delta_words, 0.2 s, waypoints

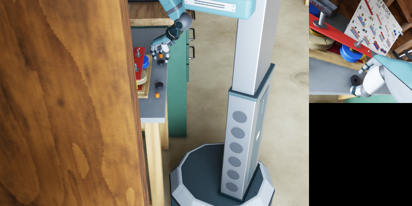R -26 954 1496, 0 100 -1, -85 0 53, 28, tips 15 17 124, 15 76 125, 6 44 74. Base. Camera 1847, -4 63 77, 100 6 0

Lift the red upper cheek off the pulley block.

R left 7 up 41 near 6 ccw 2 open 1t500500500m500500500 B500500500
